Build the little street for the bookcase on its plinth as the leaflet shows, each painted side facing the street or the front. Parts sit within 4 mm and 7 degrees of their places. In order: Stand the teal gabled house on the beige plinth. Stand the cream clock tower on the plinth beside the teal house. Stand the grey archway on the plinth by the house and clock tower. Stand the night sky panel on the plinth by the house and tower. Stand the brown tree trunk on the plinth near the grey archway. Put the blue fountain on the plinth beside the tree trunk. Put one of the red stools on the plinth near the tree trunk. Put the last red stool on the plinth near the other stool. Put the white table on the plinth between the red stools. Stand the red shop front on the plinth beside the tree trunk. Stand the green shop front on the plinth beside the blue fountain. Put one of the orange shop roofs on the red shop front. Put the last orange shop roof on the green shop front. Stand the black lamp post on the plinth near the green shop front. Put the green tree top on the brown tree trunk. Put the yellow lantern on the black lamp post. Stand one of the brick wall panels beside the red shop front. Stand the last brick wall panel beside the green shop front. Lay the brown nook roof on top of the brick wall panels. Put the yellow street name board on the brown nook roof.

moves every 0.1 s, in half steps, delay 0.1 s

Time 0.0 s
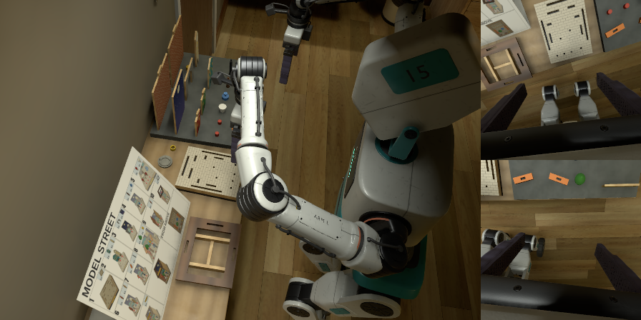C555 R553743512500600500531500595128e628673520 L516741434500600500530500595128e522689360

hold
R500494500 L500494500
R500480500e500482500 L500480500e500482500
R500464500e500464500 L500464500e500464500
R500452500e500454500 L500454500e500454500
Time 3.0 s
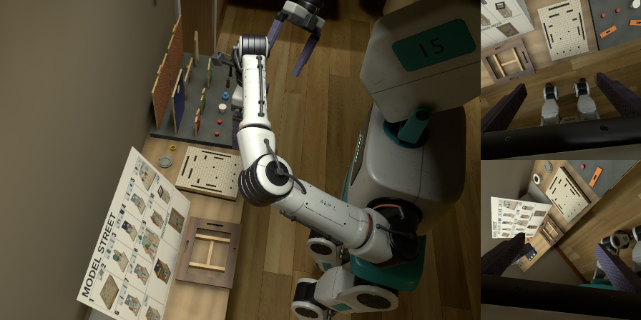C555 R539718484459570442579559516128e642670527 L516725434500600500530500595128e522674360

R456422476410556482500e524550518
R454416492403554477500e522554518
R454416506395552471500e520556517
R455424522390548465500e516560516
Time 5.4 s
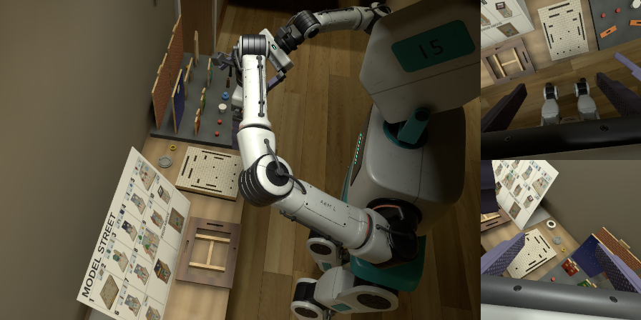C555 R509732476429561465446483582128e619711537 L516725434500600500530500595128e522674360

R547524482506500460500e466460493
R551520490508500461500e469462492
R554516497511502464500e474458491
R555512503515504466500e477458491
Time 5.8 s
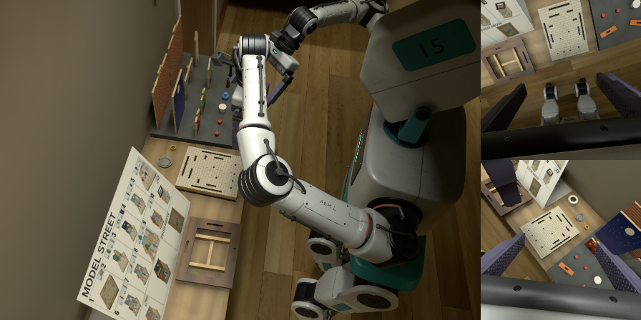C555 R519738472450580468443497582128e612703536 L516725434500600500530500595128e522674360

R553506509515504469500e481458489
R552500513514504471500e484458488
R551496515514504471500e488458489
R549494518514504473500e491458489
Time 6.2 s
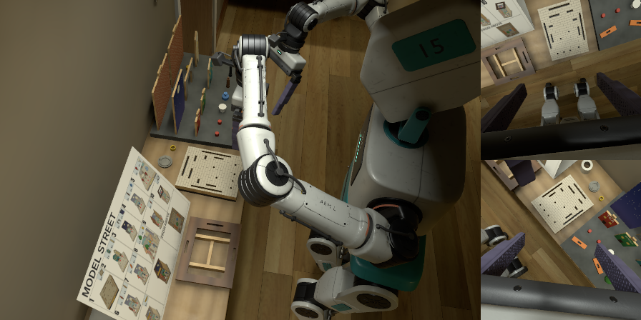C555 R531739474470593478445502584128e608694534 L516725433500600500530500595128e522674360

R544492517516506477500e493464490
R542490518514506481500e495466489
R539488518513506482500e500468490
R534488517512506484500e500470490
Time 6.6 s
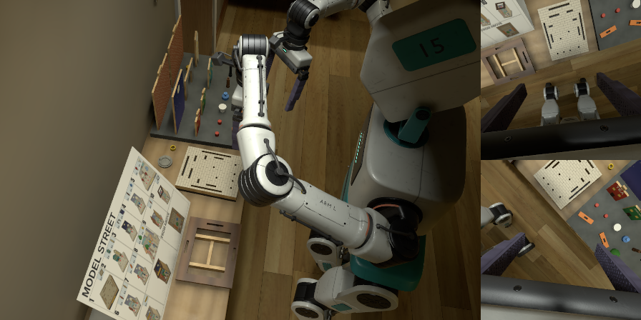C555 R541737477486598489449502586128e607686532 L516725434500600500530500595128e522674360

R528490515511504485500e497476490
R525490513508504489500e499480492
R520490510507504490500
R516492509505502494500
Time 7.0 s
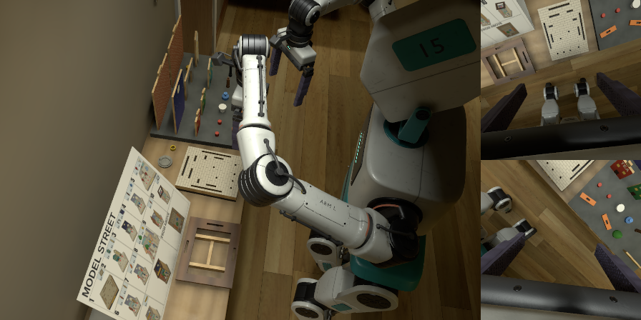C555 R548735481496600497453501588128e607680530 L516725433500600500530500595128e522674360

R508496506504502495500
R503498502
hold
hold
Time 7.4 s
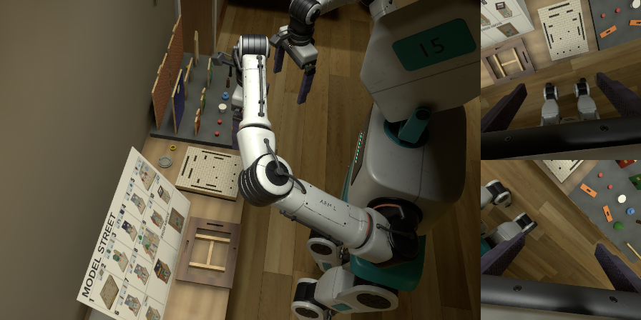C555 R550734482500600500455500589128e607679530 L516725434500600500530500595128e522674360

hold
B500500496
B500500486
R502500501 B500500474
R503500502 B500500463
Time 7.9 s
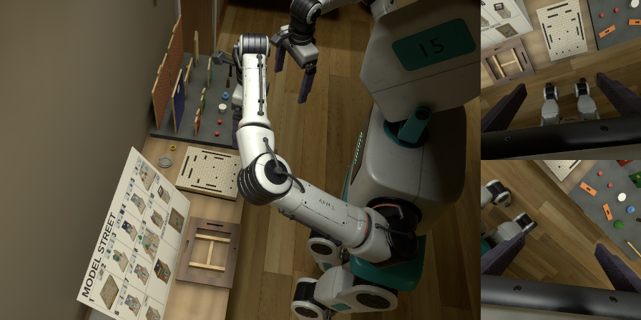C555 R551734483500600500456500590128e609679530 L517725435500600500532500595128e521674362

B500500454
L502500501 B500500445
B500500437
R502500501 L500500503 B500500430
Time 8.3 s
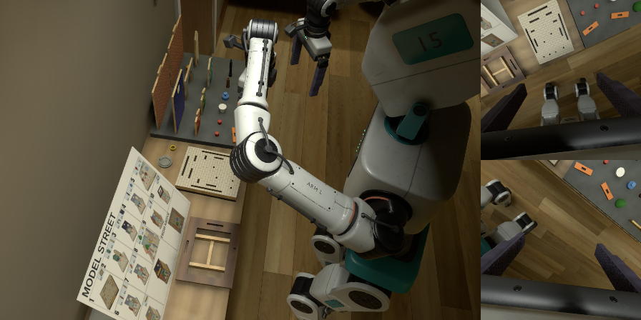C555 R564734492500600500469500595128e627679530 L523725449500600500544500590128e517674376

B500500426
L502500501 B500500423
B500500422
B500500423
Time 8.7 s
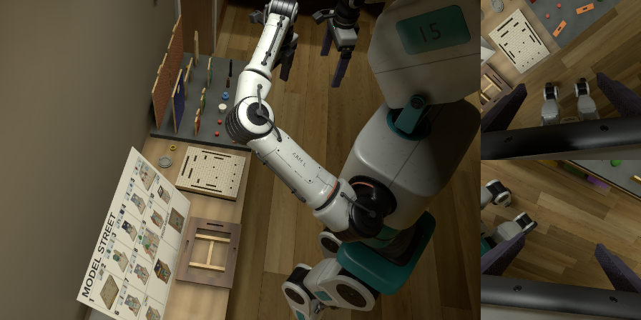C555 R586734502500600500490500600128e656679526 L536725470500600500563500578128e515674400

B500500426
B500500430
B500500436
B500500443
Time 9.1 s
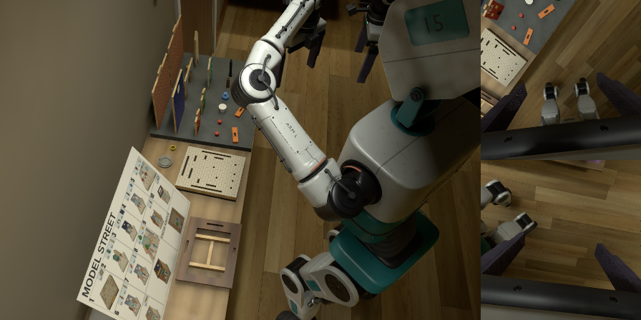C555 R610734508500600500513500599128e684679514 L555725487500600500579500561128e518674424

L498500499 B500500452
B500500462
B500500472
R497500500 B500500483
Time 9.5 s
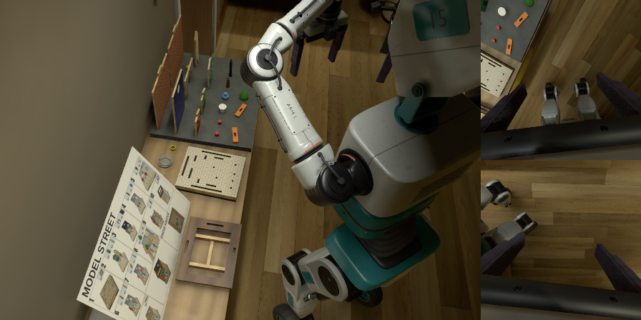C555 R627734508500600500528500596128e701679504 L569725496500600500587500549128e523674439

L498500499 B502500494
B509500500
L497500500 B522500501
R498502503 B536500500
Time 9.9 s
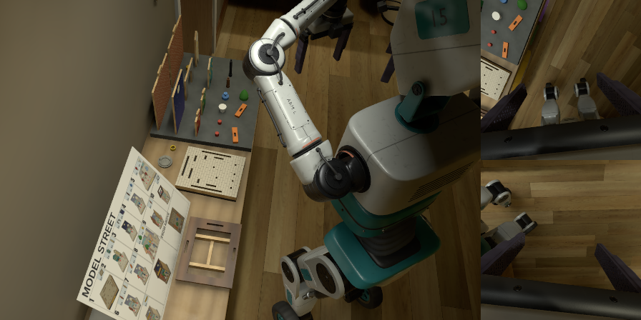C555 R629733509500600500531500595128e703679503 L571725498500600500589500546128e523674443

B547500500
B555500500
B560500500
B561500500
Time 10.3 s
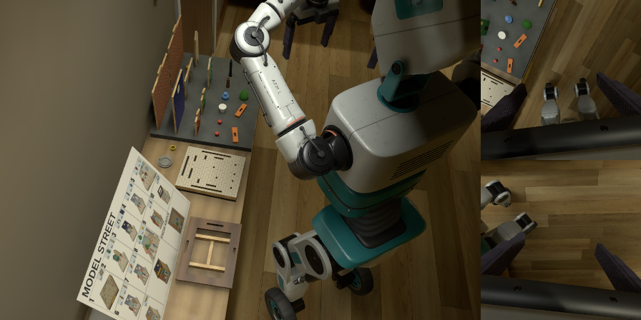C555 R620734526500600500531500595128e694679520 L562725515500600500589500546128e514674460

B559500500
B553500500
B545500500
B534500500
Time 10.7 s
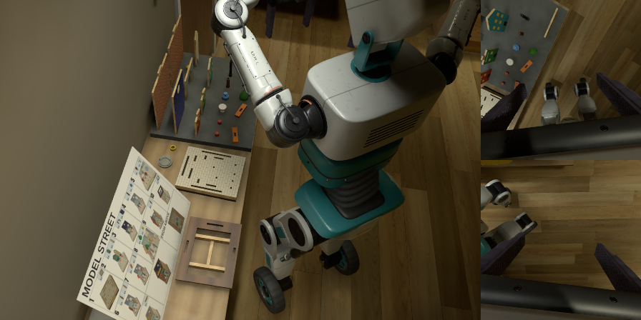C555 R608734549500600499531501595128e682679543 L550726539500600500589500546128e502674483

B521500500
B507500501
B500500506
B498500514
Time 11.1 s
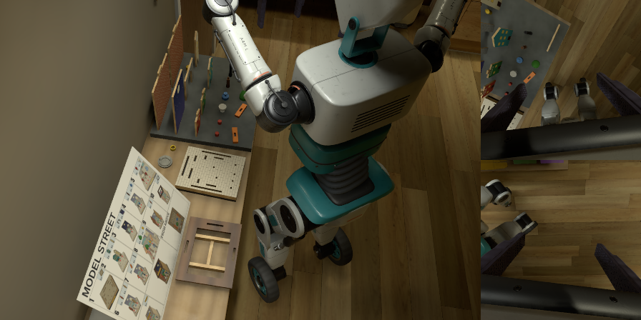C555 R603734559500600499531501595128e677679552 L545726548500600499589500546128e498674492

B500500523
L496502502 B501500532
R497500500 B501500540
L498500499 B500500548
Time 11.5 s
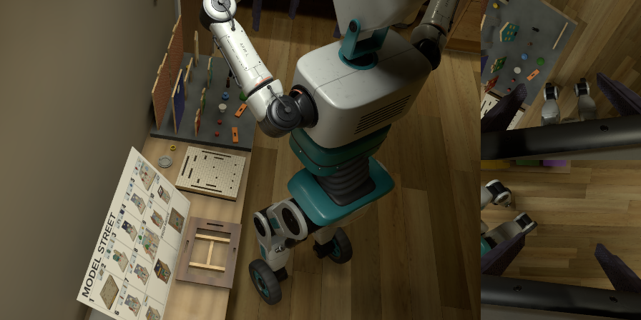C555 R596734558500600500524500597128e671679557 L539725544500600500585500552128e495674485

B500500556
B500500562
L498500499 B500500567
R498500499500498500500 B500500572
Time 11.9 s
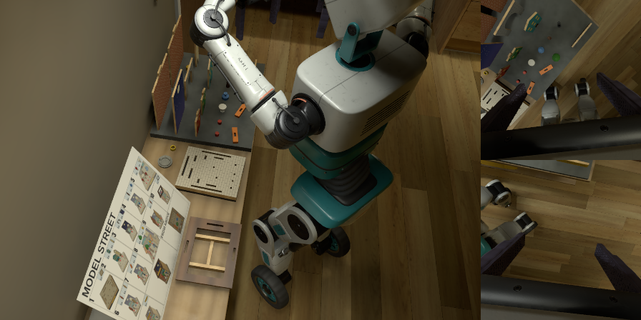C555 R578734557500600500508500600128e652679568 L524725533500600500576500565128e490674468

B500500576
B500500579
B500500581
B500500581
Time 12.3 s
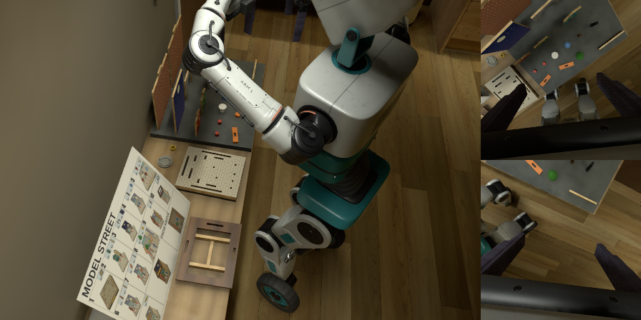C555 R554734550500600499484501599128e623679577 L506725515500600500559500581128e489674443

B500500580
B500500578
B500500576
B500500572
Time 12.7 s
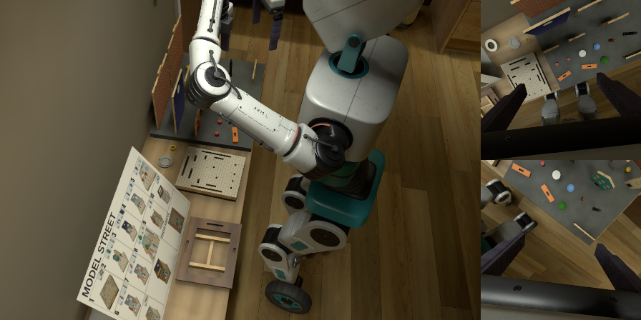C555 R531734537501600500461501592128e591679580 L493725491500600500537500593128e493674418

B500500567
B500500562
B500500556
R502500501 B500500548
